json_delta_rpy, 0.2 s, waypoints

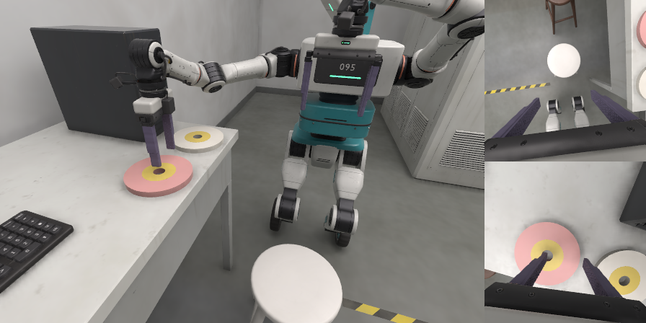R 570 -469 846, 1 0 -100, -99 -17 -1, 90. L 439 -42 984, 0 0 -100, 0 -100 0, 128. Camera 1083 -83 1191, -82 -25 -52, -30 96 1

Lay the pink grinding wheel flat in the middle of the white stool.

{"right": {"position": {"x": -1.4, "y": 2.0, "z": -0.2}, "rotation": {"roll": 0.2, "pitch": 0.2, "yaw": 0.0}}, "left": {"position": {"x": 0.1, "y": 0.2, "z": -0.1}}}
